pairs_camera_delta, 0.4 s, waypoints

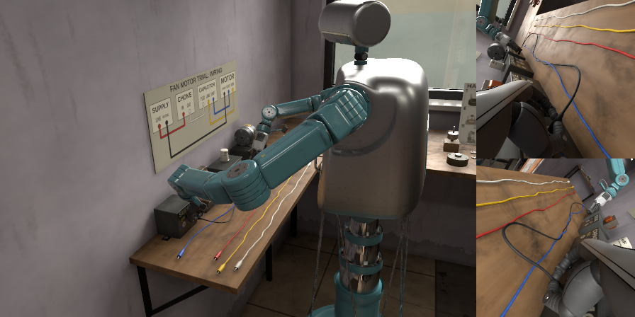R 82 22 1674, -12 87 47, -40 39 -83, 0, tips 19 37 106, 20 54 108, 7 43 65. L -142 203 1269, -24 86 45, -48 30 -83, 0, tips 19 -37 106, 19 -57 108, 6 -45 63. Base. Camera 699, -5 -92 -38

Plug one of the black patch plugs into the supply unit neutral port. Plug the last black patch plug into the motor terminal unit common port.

R: position x=+7 y=-19 z=-10 rotation rx=+0.1 ry=+1.6 rz=+1.0 grip=+9 thumb thumb_x=-1 thumb_y=-8 thumb_z=+2 index index_x=-2 index_y=+10 index_z=+0 middle middle_x=+0 middle_y=+0 middle_z=+9 | L: position x=+5 y=-18 z=-16 rotation rx=-0.1 ry=-2.6 rz=-1.0 grip=+5 thumb thumb_x=+0 thumb_y=+4 thumb_z=+0 index index_x=-1 index_y=-4 index_z=+0 middle middle_x=+0 middle_y=+0 middle_z=+2
